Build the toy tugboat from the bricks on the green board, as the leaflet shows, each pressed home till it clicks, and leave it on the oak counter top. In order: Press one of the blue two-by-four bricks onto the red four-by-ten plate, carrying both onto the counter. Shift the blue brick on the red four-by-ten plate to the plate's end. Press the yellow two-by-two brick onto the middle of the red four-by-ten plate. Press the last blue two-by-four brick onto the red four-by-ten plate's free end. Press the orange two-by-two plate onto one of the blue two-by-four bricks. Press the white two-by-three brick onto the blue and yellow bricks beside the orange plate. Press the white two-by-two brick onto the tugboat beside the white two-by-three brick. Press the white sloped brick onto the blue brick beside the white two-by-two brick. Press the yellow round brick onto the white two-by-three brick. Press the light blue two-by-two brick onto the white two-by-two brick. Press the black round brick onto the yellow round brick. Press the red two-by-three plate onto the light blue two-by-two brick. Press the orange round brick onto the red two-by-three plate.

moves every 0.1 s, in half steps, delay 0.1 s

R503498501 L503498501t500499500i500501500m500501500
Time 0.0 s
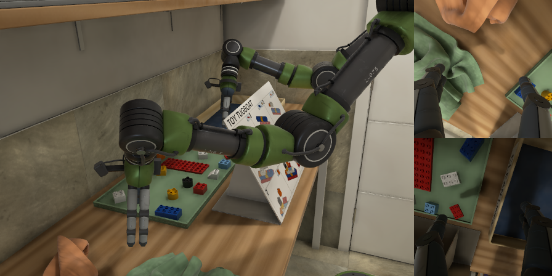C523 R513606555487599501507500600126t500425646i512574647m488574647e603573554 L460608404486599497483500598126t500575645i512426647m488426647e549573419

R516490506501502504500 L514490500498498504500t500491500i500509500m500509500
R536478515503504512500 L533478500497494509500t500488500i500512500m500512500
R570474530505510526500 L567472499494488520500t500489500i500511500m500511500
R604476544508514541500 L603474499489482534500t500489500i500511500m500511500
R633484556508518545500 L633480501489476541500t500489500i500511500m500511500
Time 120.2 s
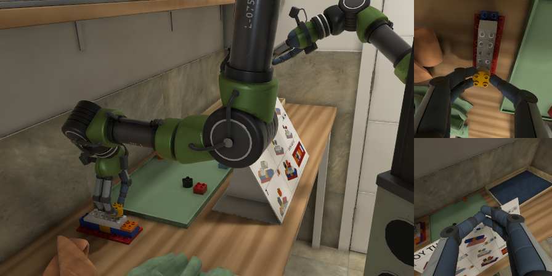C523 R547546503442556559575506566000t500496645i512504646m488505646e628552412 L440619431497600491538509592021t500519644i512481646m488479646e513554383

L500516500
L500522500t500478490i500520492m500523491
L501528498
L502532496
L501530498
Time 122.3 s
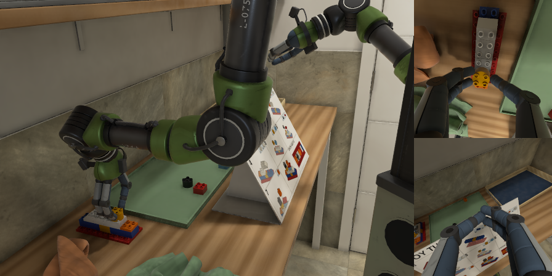C523 R547546503442556559575506566000t500496645i512504646m488505646e628552412 L440620432500599490538509592029t500522643i512477646m488474646e511553384

L571448572527504529500t500510502i500492501m500495501
L598466596545506541500
L611480611559508545500i500499500
L614490614556508531500
L611494617545508513500
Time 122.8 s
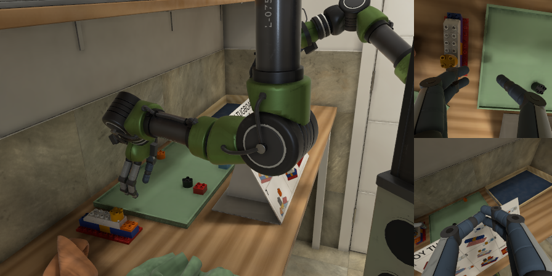C523 R547546503442556560575506566000t500496645i512504646m488505646e628552412 L455613449479597514540495591048t500533645i512468647m488468647e527554375

L607498620532508496500t500501500
L604500623523508486500
L605502626519508480500
L607502626512510477500
L609500627495508472500
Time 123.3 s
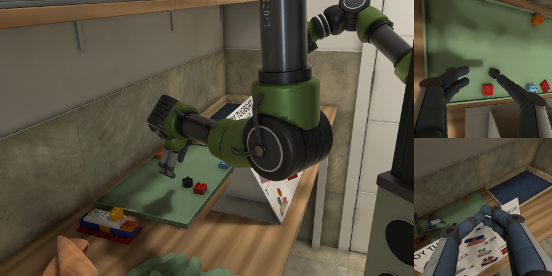C523 R547546502442556560575506566000t500496645i512504646m488505646e628552412 L474612470482593533544478587049t500534645i512468646m488468647e529553369

L610498630475508467500
L608498633451508466500
L606502634436508466500
L597512624431508473500
L591524613433506478500
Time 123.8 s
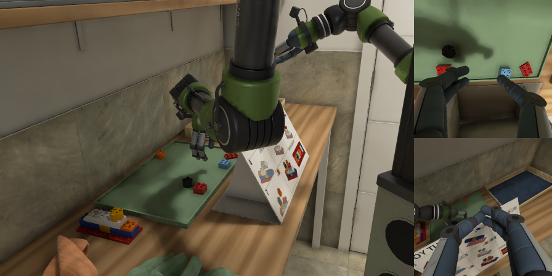C523 R547546502442556560575506566000t500496645i512504646m488505646e628552412 L498613499505599510545489589049t500534645i512468646m488468647e516553392

L572536585447504486500
L552544557466502492500
L529540528485502496500
hold
hold
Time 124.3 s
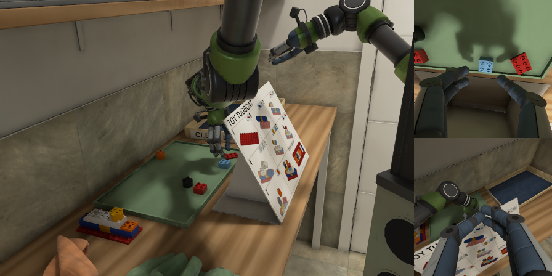C523 R547546503442556559575506566000t500496645i512504646m488505646e629552411 L510621513513597480547511587049t500534645i512468646m488468647e511541426

L501502498
hold
hold
L499522497506500501500t500495500i500505500m500506499
L498542495513498501500
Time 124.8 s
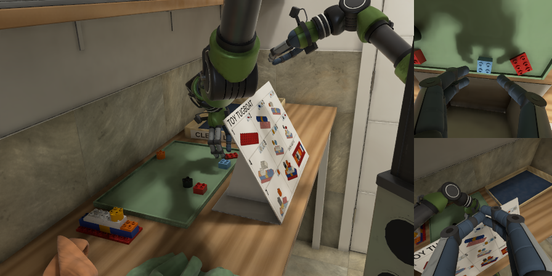C523 R547546503442556559575506566000t500496645i512504646m488505646e628552412 L510622513513597481547511587049t500534645i512468646m488468647e511540427

L499554493514498502500
L500548496t500495500i500504500m500505500
L499530497i500504500
Lt500496500i500504500m500504500
Lt500496500i500504500m500504500
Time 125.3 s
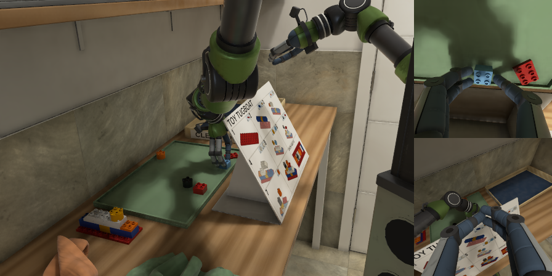C523 R547546502442556560575506566000t500496645i512504646m488505646e629552412 L510630513513598487547505588034t500526645i512474646m488476646e511541426

Lt500496500i500504500m500504500
Lt500496500i500504500m500504500
L502496496t500501500i500499500m500499500
L502474496t500490497i500507498m500507498
L498448495t500480492i500515495m500515495
L482416481506500501500t500473488i500521492m500521492
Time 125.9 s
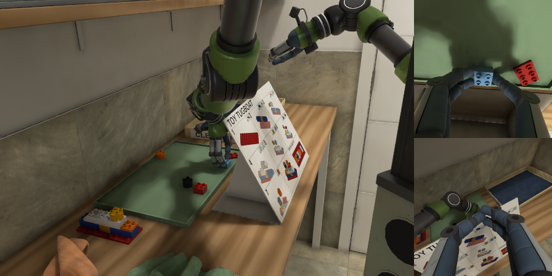C523 R547546503442556559575506566000t500496645i512504646m488505646e629552412 L510630513513598488547505588030t500524646i512477647m488478647e511541426

L463400460513498501500m500521492
L434408430528496506500i500521492m500522491
L413430404545496511500
L397458386558494518500
L391478379563494525500
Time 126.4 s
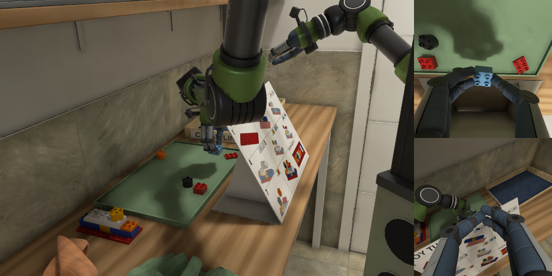C523 R547546503442556559575506566000t500496645i512504646m488505646e629552412 L503615507511599497546498589025t500521644i512478646m488479646e513549407

L388490380559492530500
L387498382548492531500
L387500384529492530500
L386500386510492528500
L387500388496492524500
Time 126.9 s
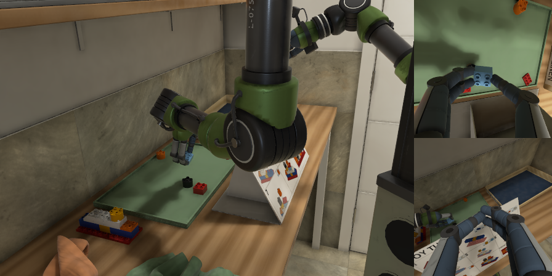C523 R547546502442556559575506566000t500496645i512504646m488505646e628552412 L479611483493593536545471584025t500521644i512478646m488479646e523554377

L387500388489492521500
L385500388483492519500
L385500388478492515500
L383500391462492497500
L383502393444494474500
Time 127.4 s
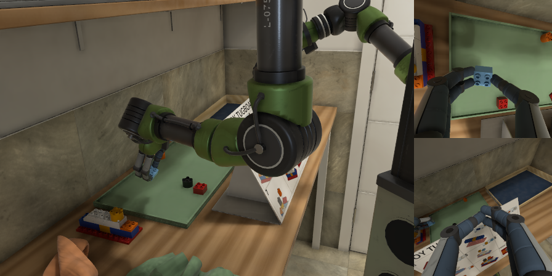C523 R547546503442556559575506566000t500496645i512504646m488505646e628552412 L455611461478593531544482588025t500521644i512478646m488479646e527554374

L382502399432494451500
L387506404430494440500
L407508419447496447500
L432512436466496464500
L463510460482498481500
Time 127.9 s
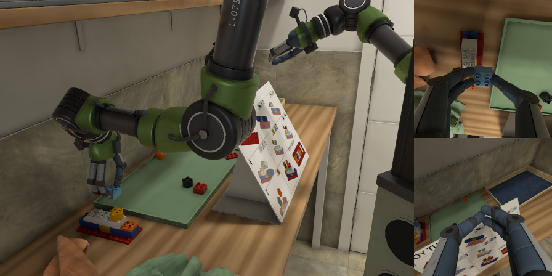C523 R547546503442556559575506566000t500496645i512504646m488505646e628552412 L436613443500600496540504592025t500521644i512478646m488479646e501551389

L485504478
hold
hold
hold
hold
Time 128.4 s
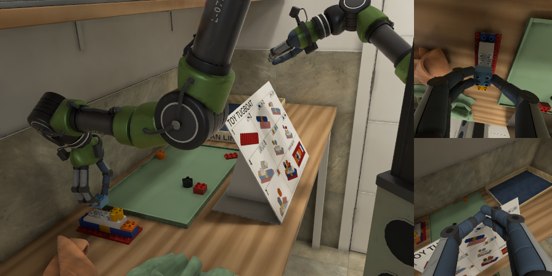C523 R547546502442556560575506566000t500496645i512504646m488505646e628552412 L429614436512598485540509591025t500521644i512478646m488479646e493549392

hold
L499518497503502499500t500477490i500522492
L499532497
L501536498503502497500
L501528498
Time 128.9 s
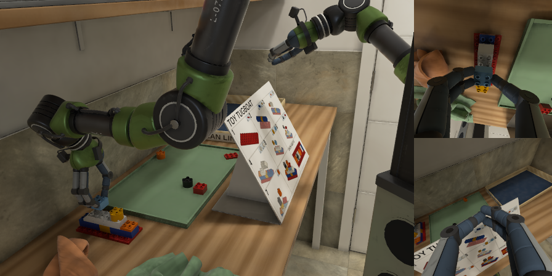C523 R547546502442556559575506566000t500496645i512504646m488505646e628552412 L429617436512598485540509591025t500521644i512478646m488479646e492549392

L502522501
L503518499
L503512499
hold
L503508499
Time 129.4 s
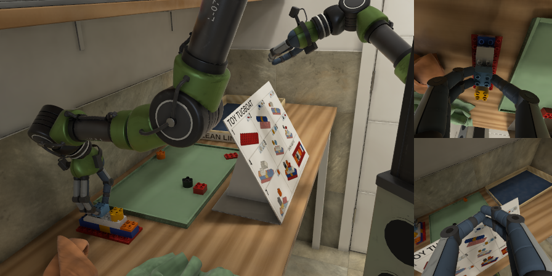C523 R547546502442556560575506566000t500496645i512504646m488505646e628552412 L428621436513598486541507591025t500521644i512478646m488479646e491548393

hold
hold
L503500499
L503496499
L503494497
hold
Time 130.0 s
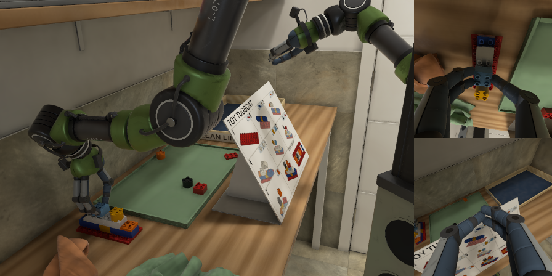C523 R547546502442556559575506566000t500496645i512504646m488505646e628552412 L428621436513598486541507591025t500521644i512478646m488479646e491548393

L506496496
L506500496
L505506498
L503510499
hold
